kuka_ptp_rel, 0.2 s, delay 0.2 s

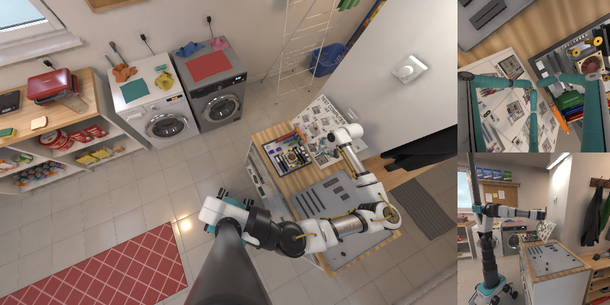R joints 81 62 -83 98 85 -89 -40, 581 -399 123, 1 0 -100, 24 97 0, 13, tips 0 -13 168, 11 6 168, -11 6 168. Torso joints 427. Base. Camera 35 9 1066, 33 14 -93, 37 -93 -1

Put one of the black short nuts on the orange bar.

PTP_REL {A1 0.03, A2 0.04, A3 -0.05, A4 0.06, A5 0.01, A6 0.03, A7 0.02}
GRIP(12.7)
